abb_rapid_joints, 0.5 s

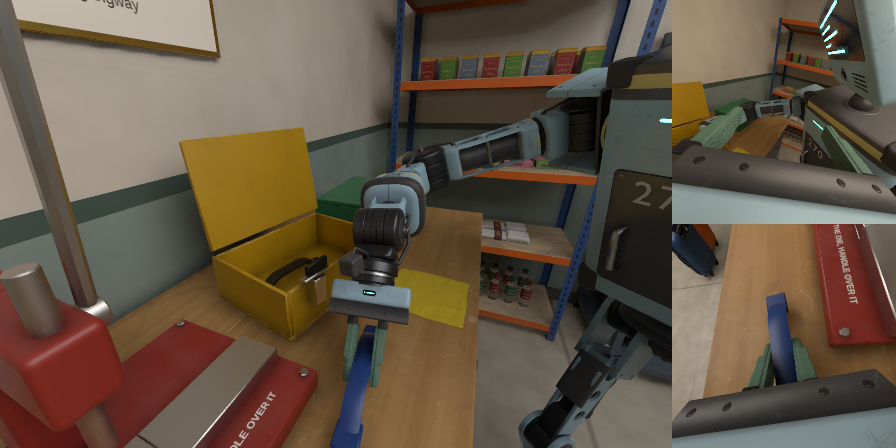R joints 83 30 -80 79 -101 45 -9, 618 -77 44, 38 54 -75, 81 -59 -1, 24. L joints 77 21 -14 105 -51 84 -26, 349 85 474, -41 -91 -7, -91 42 -5, 110. Torso joints 492. Camera 748 196 390, -31 -87 -38, -94 34 -2
T_ROB_R: MoveAbsJ [82.9,30.4,-80.1,78.7,-100.8,44.8,-9.0], vmax, fine, tool0;
T_ROB_R: g_MoveTo 24.2;
T_ROB_L: MoveAbsJ [76.6,20.7,-14.4,105.0,-50.8,83.9,-25.9], vmax, fine, tool0;
T_ROB_L: g_MoveTo 110.0;
Set_torso [492.1];

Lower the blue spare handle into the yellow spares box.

T_ROB_R: MoveAbsJ [89.8,39.6,-76.0,87.0,-98.0,53.1,-3.8], vmax, fine, tool0;
T_ROB_R: g_MoveTo 0.9;
T_ROB_L: MoveAbsJ [76.5,20.8,-14.4,105.0,-50.7,83.9,-25.9], vmax, fine, tool0;
